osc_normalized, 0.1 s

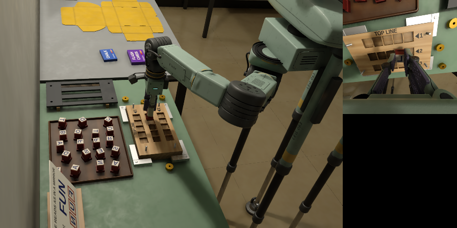R 578 -86 88, 1 0 -100, -15 -99 0, 20. Base. Camera 881 838 879, -30 -71 -63, -95 28 14

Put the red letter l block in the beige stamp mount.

[-0.013, 0.003, -0.015, 0.000, 0.005, 0.056, 0.80, 0.000, 0.000, 0.000]
